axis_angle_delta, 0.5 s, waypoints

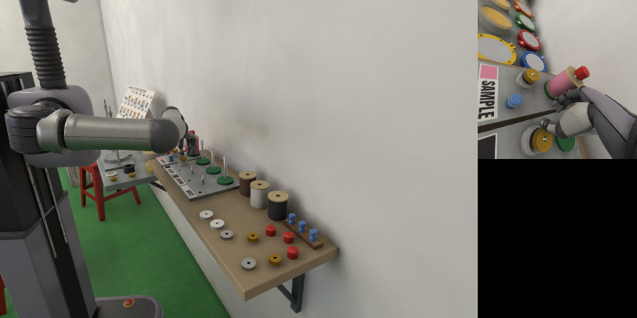R 360 258 46, 0 0 -100, 46 89 0, 28, tips 20 22 104, 20 62 105, 5 62 105, -8 34 55. Base. Camera 491 -835 462, 7 92 -38, 100 -7 -1

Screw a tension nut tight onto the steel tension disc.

position: 0.2 -2.2 -0.1; rotation: 0.65 -0.65 -0.40 0.1; gripper: 3.4; thumb: -1.2 -0.8 0.1; index: 0.0 0.0 0.0; middle: 0.0 0.0 0.0; ring: 0.0 0.0 0.0
base: 0.0 0.0 0.0
